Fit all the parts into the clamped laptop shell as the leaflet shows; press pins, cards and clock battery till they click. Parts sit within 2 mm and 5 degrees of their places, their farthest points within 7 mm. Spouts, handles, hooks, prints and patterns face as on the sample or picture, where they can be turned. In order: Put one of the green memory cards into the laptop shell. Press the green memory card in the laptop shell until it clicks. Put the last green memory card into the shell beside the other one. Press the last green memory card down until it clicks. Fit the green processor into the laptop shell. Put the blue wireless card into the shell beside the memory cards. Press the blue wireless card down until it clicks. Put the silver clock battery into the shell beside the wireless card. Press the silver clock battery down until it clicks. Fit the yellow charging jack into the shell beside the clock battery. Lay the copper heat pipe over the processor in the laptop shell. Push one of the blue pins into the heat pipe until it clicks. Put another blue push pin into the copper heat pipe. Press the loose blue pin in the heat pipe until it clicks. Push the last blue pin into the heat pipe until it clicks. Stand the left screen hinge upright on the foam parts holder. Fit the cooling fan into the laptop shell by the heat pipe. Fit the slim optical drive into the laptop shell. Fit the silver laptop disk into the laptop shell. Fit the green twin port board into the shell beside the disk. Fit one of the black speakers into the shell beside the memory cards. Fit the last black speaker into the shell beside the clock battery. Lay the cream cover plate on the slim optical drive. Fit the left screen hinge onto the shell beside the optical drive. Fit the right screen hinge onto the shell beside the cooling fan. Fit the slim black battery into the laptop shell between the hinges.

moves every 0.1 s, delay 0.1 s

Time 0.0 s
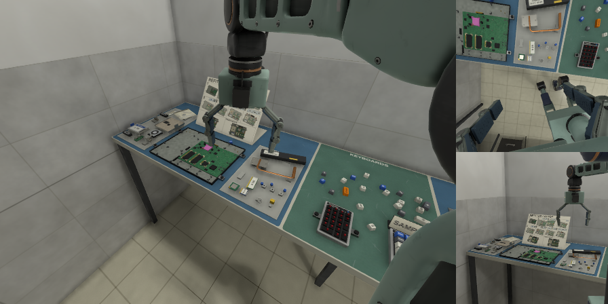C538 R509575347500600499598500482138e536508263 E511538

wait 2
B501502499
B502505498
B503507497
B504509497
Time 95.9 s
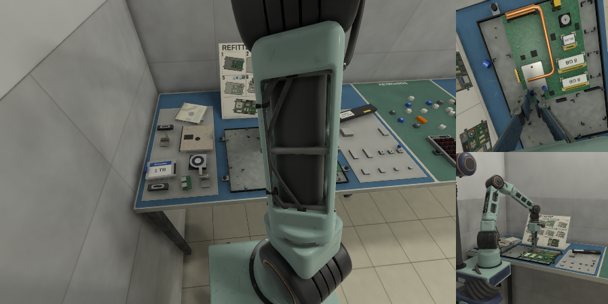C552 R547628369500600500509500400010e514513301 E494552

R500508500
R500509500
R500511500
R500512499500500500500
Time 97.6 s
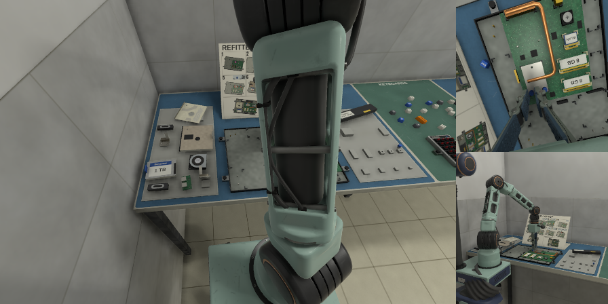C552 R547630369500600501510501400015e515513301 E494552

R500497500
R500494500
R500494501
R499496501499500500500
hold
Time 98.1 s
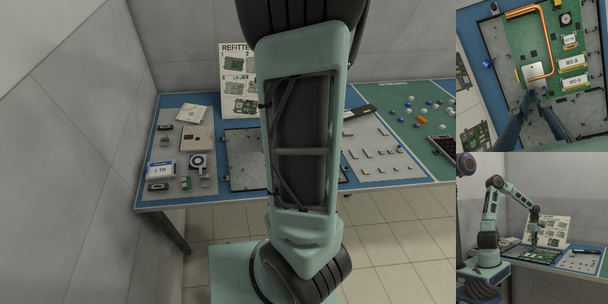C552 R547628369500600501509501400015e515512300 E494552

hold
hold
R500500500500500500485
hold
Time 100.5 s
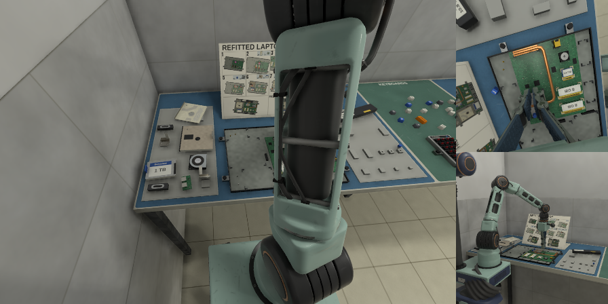C552 R573625367499600500510500400006e524514306 E494552

R556500496e520511521
R555500497e522513521
R555500497
R555500496500500500504
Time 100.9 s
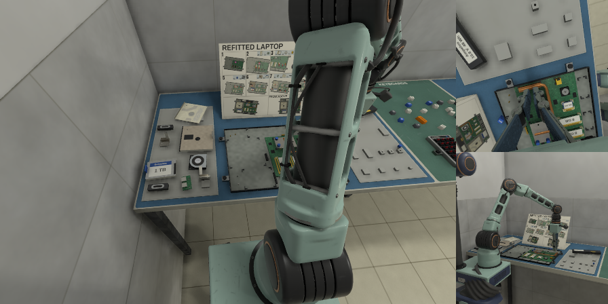C552 R595625366500600500510500400009e532518313 E494552

R555500496
R555500497
R555499497
R555499496501500499505
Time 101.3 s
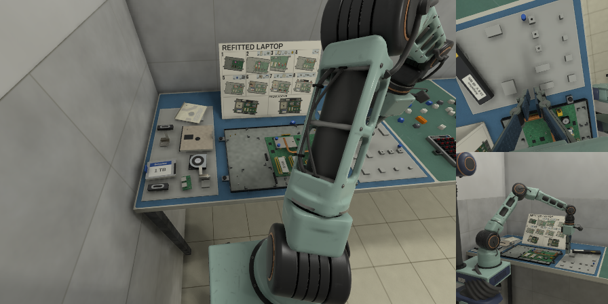C552 R622625364499600499510500400013e551527322 E494552

R555500496
R555500497
R554500497
R552501496500500499503
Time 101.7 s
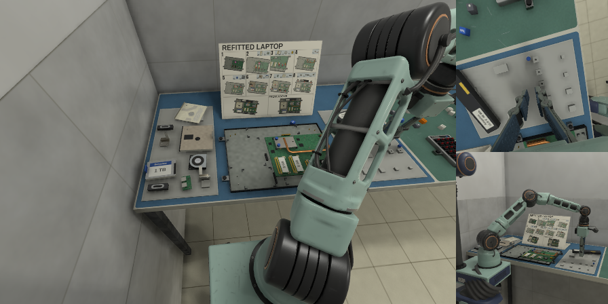C552 R646625363499600500510500401018e569539324 E494552

R543505497
R533509499
R518510500
R506510500
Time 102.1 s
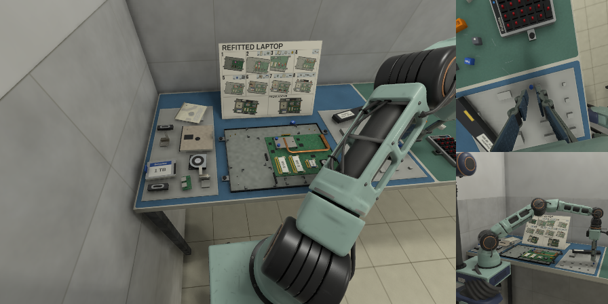C552 R660628362499600499510500401021e581548323 E494552

R500506501
hold
hold
hold
R500505500
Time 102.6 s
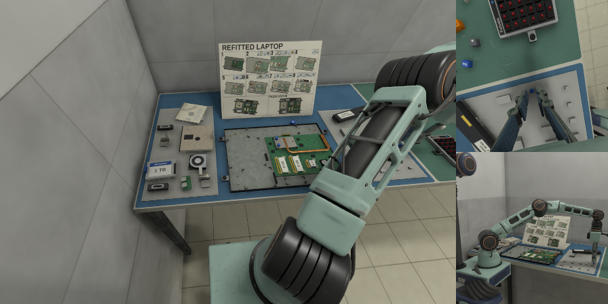C552 R661630362499600500510500401021e582549324 E494552

R500511500
R500511501
R500506501e498504504
R500502500
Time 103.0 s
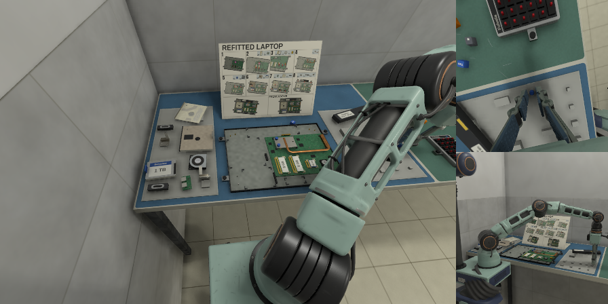C552 R661633362499600500510500401021e582551325 E494552

hold
hold
R500500499500500500479
hold
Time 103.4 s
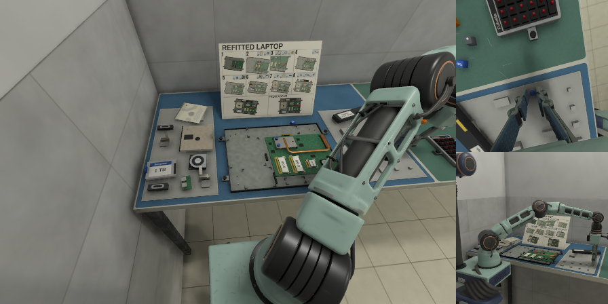C552 R661634362500600500510500401021e582551325 E494552

R500500500
hold
hold
hold
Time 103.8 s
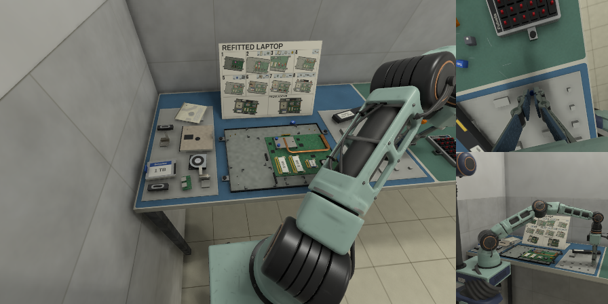C552 R661634362500600500510500401010e582551325 E494552

R500496500
R499488500
R488483500
R468485502
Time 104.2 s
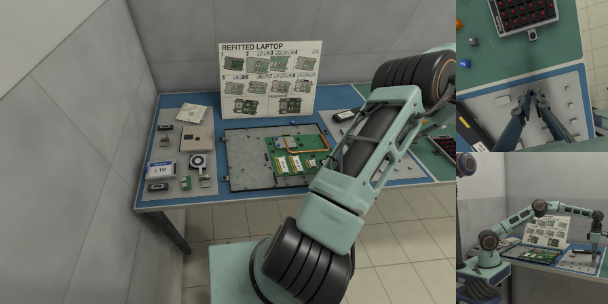C552 R660630362500600500510500400010e581550325 E494552

R453489503
R447494503
R447497502
R446498502
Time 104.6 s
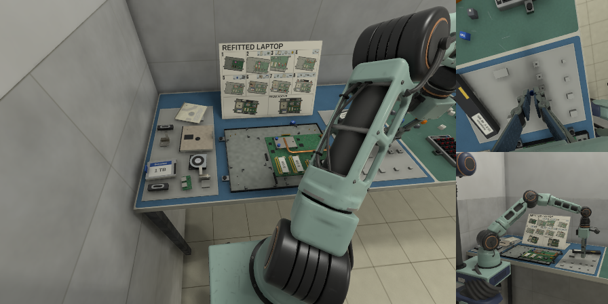C552 R640626363500600500510500401010e566537325 E494552

R446498502e460478494
R447498502e462481492
R447498503
R447498503
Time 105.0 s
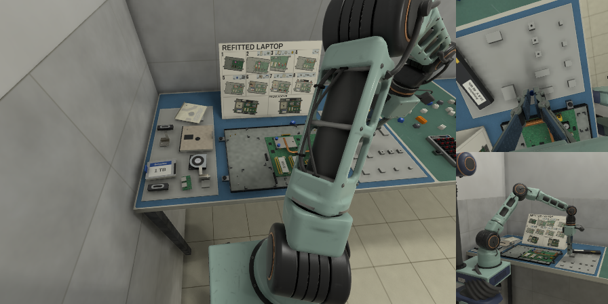C552 R616625364500600500510500400010e547526321 E494552

R447498502
R446498502
R447498502
R447498503
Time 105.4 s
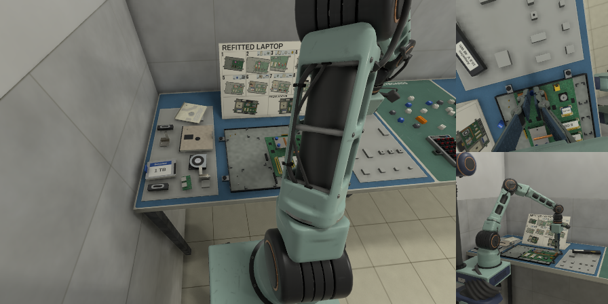C552 R593624365500600500510500400010e534518313 E494552

R448498503
R449499502e479492483
R456502502e482495487
R465506502e487497492
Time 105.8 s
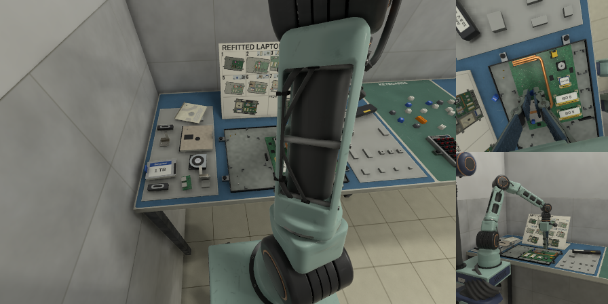C552 R570624366501600500510500400010e524513304 E494552

R477509501
R490510500
R498508500
R501504500
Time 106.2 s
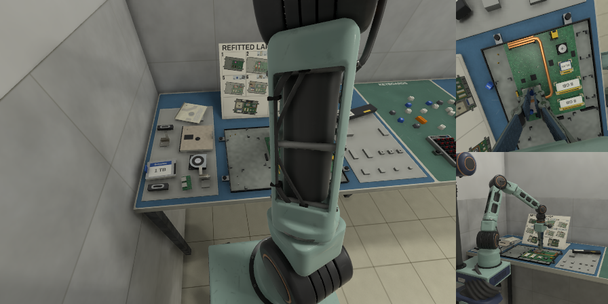C552 R562628366500600500510500400010e520513302 E494552

hold
R500500500
hold
R500502500
R500505500
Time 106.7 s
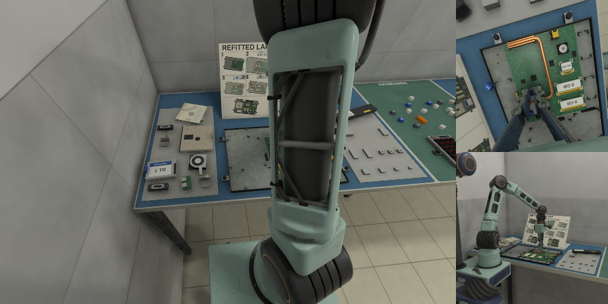C552 R562628366500600500510500400010e520513303 E494552

R500507501
R500508501
R500510500
R500511500500501500500
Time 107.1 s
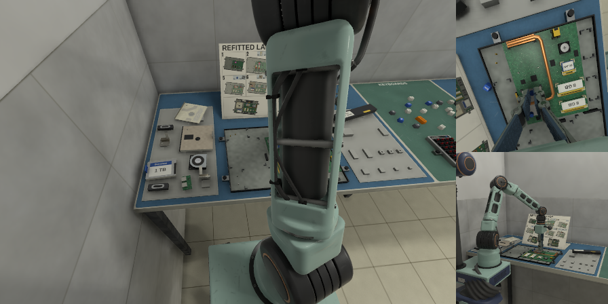C552 R562630366500600500510500400010e520514305 E494552

R500511501
hold
hold
R500506500
R500504500500500500500
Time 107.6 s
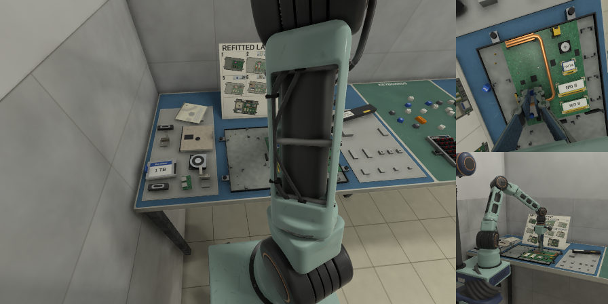C552 R562631367500600500509500400010e520514306 E494552

R500501500
R500500500500500500510
R500499500500500500505
hold
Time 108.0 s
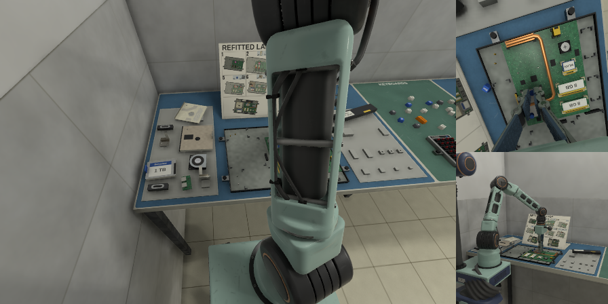C552 R562631366500600500509500400010e520514305 E494552

hold
hold
hold
hold
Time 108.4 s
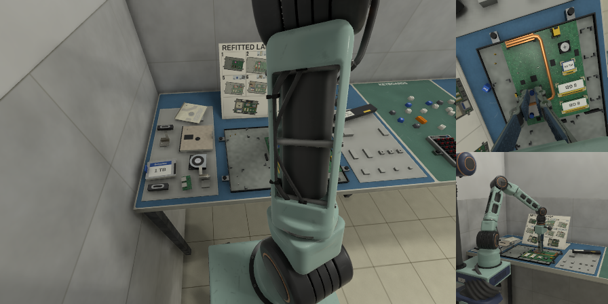C552 R562631366500600500509500400015e520514305 E494552

R500497500
R500494500
R500494500
R500496500
R500498500
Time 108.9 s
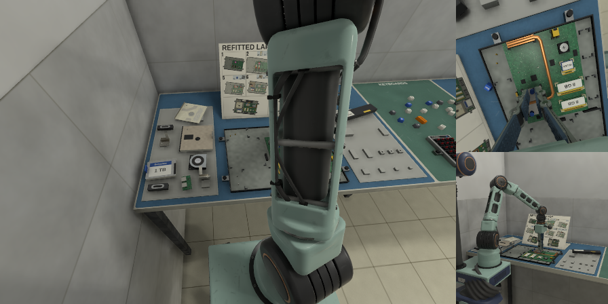C552 R562629366500600500509500400015e520513304 E494552

hold
hold
R500500500500500500485
hold
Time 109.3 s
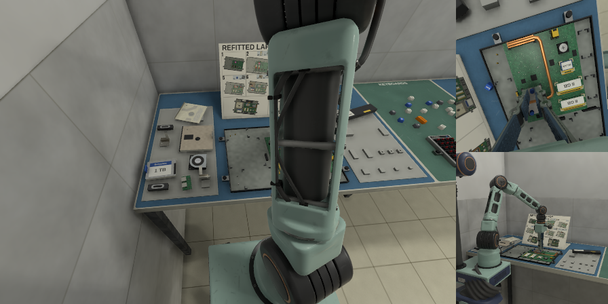C552 R562628366500600500509500400014e520513303 E494552

hold
hold
R500502500
R500505500
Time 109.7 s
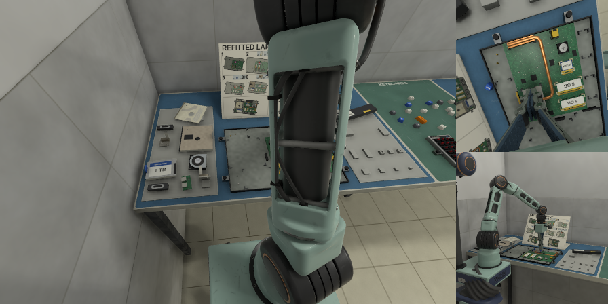C552 R562628366500600500509500400000e520513303 E494552

R500508500
R500509500
R500509499
R500512499
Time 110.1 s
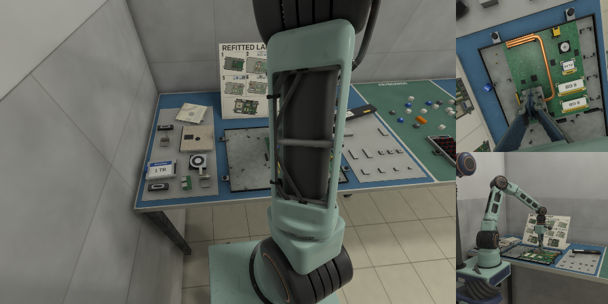C552 R562630367500600500509500400000e520514305 E494552

R500514499
hold
hold
R500505499
R498496498499499500506
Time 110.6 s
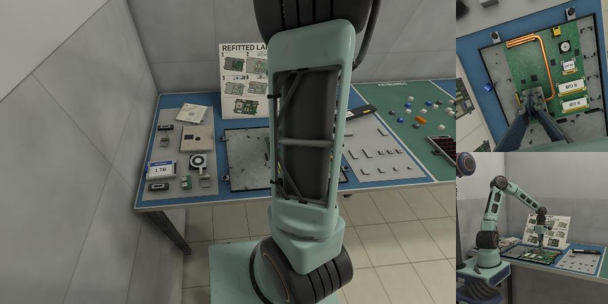C552 R562630367499600501509501400000e520514305 E494552

R488487494497494502500
R476482490495488504508
R470487489494484505500
R467493487493483505504
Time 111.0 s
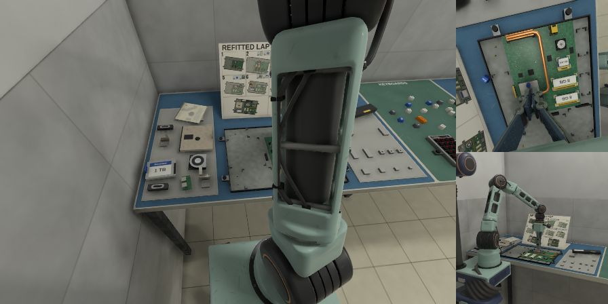C552 R557626364497600496518497402006e520512301 E494552

R468496487493483506500
R467496487493483506503
R468497487493483506500
R468497487493483506504
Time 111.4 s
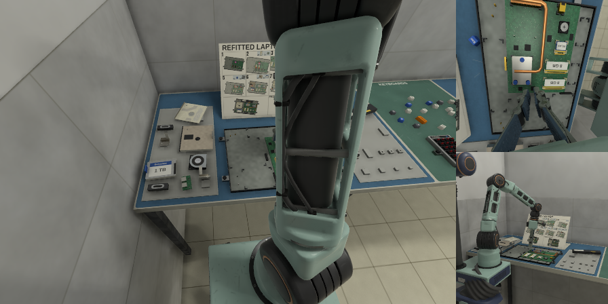C552 R541623357491598483546489412013e519510297 E494552

R468497487493483506500
R467497487493483506503e491502501
R467497486493483506500e490503502
R468497487493484506503
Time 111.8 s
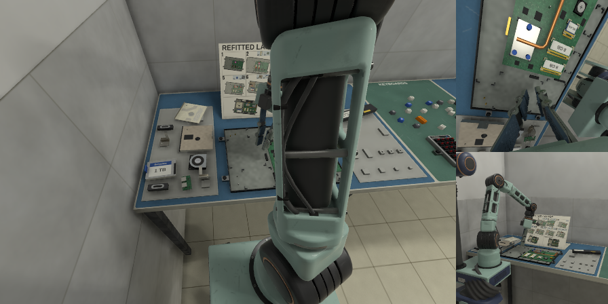C552 R526622351489595470568486428021e516511298 E494552

R469497487493484506500
R468497487493483506503
R467497487493483507500
R468497487493483506504
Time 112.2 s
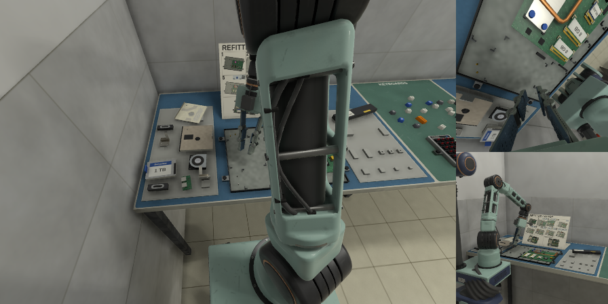C552 R512620345490590458585486450027e512513299 E494552

R469496487494483506500
R468496487494483506503
R468497487493483506500
R468498487493483506503
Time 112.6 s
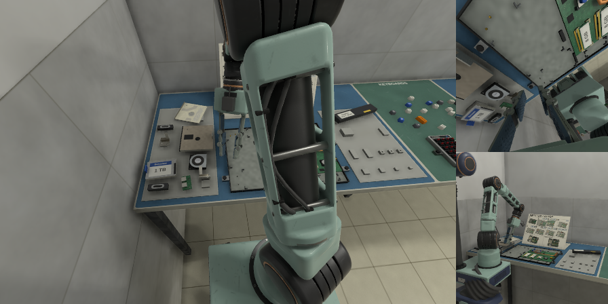C552 R500619341494586449595490472034e509514300 E494552

R469497487493484506500
R470498488493485506500
R474503490494487505500
R481507492496490504500
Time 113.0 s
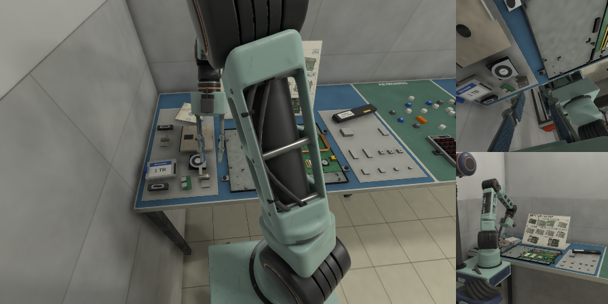C552 R486618335501579439600497497038e503517303 E494552

R489509495498494502500
R497509499499498501503
R500506500
hold
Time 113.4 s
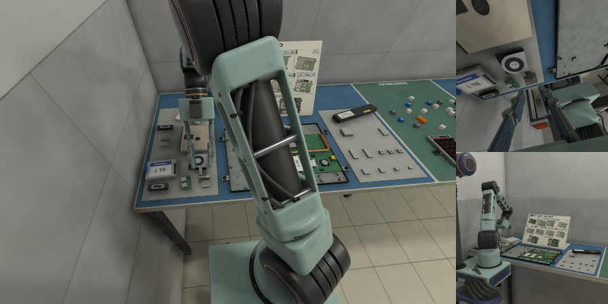C552 R481622332505577436600500508040e500520306 E494552

hold
R500500500
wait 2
R499507501
R499514501499500500500
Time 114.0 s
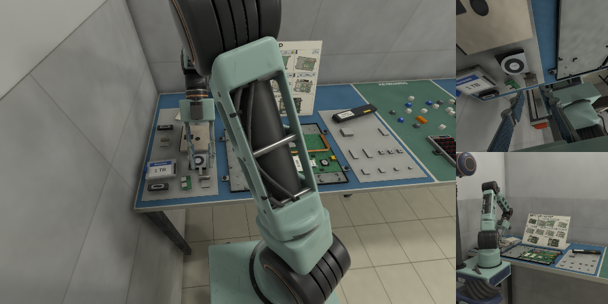C552 R481622332504577436600501508041e499521306 E494552

R499519501498499500500e490510509
R500520501
R500519500
R500515500
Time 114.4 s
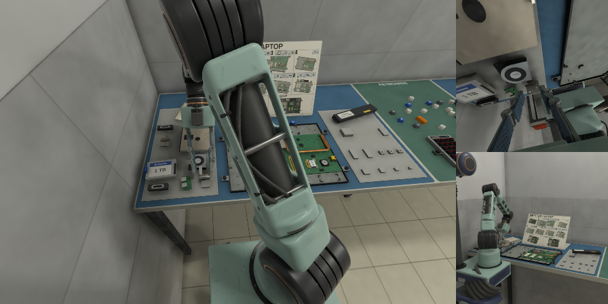C552 R481630333505576435600501508041e496525310 E494552

R500510500
R500505500
R500502500
hold
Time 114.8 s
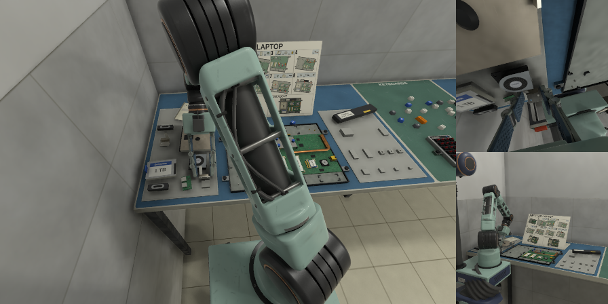C552 R480634333505576435600501508041e495526311 E494552

hold
R500500500500500500481
hold
hold
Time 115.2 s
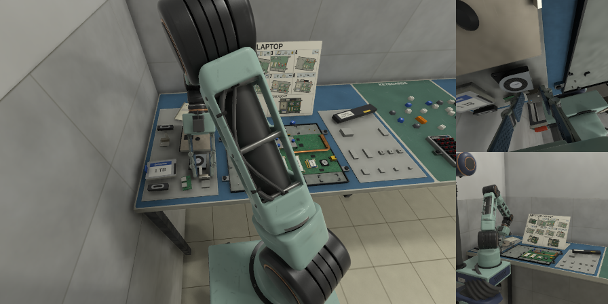C552 R480634333505576435600501508040e495526311 E494552

hold
hold
hold
hold
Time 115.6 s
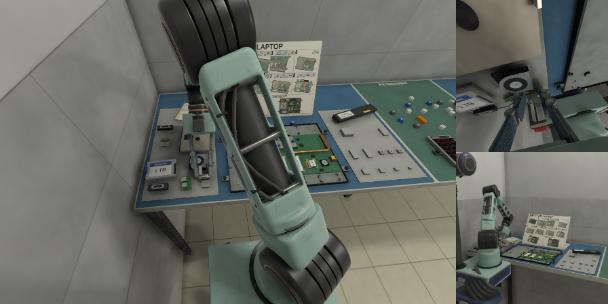C552 R480634333505576435600501508030e495526311 E494552

Re510498504
Re520497509
Re524497511
Re525498512
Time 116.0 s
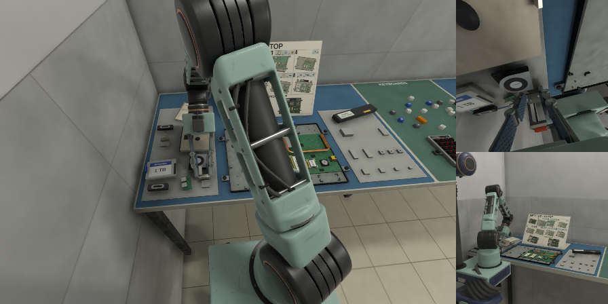C552 R480634332505576435600501509030e499526313 E494552

Re525500512
Re525501511
R501500501e525502512
Re524503512
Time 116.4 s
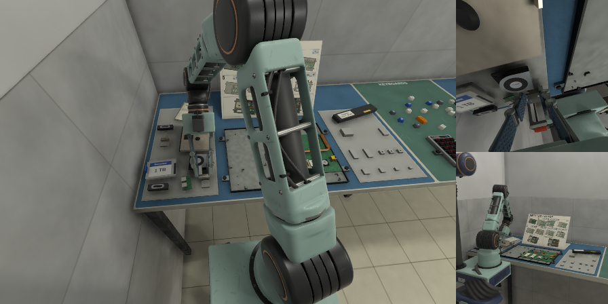C552 R481634332505576435600501509030e512525319 E494552

Re525505512
R500501500500500500500e525507513
Re525508513
Re526510513
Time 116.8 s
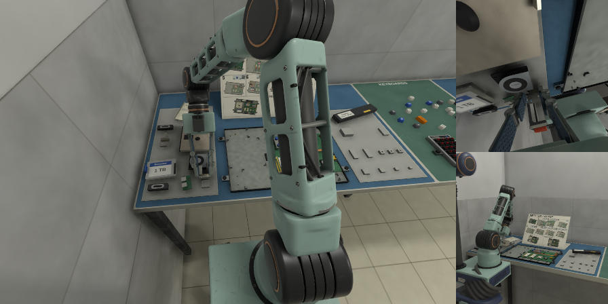C552 R481634333505576435600501509030e520527323 E494552

R500501500500501500500e526512513
Re526514514
Re526516515
Re526518515
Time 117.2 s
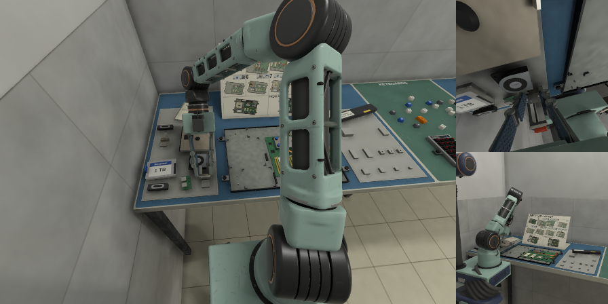C552 R480634333505576435600500508030e531532329 E494552

Re526521515
R500502500e525524515
Re524527515
R500502500e525530514
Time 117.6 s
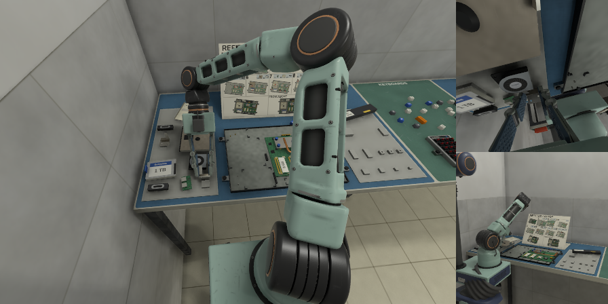C552 R480634333505576435600501508030e545544337 E494552

R500501500e521530513
R500494500501501500500e513515505
R500488499502501499500e506496496
R500488496507503498500e503480488
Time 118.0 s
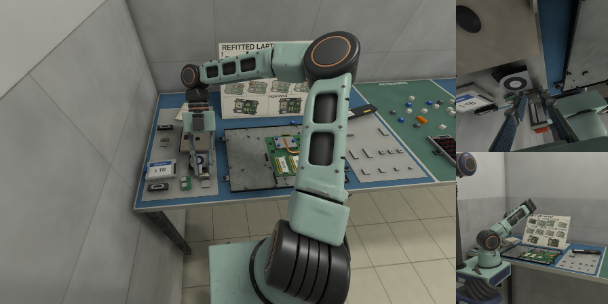C552 R481631333505577436600500507030e551549339 E494552

R500491495513505497500e505470480
R501494495516506497500
R501496495516506497500
R501497495516506497500
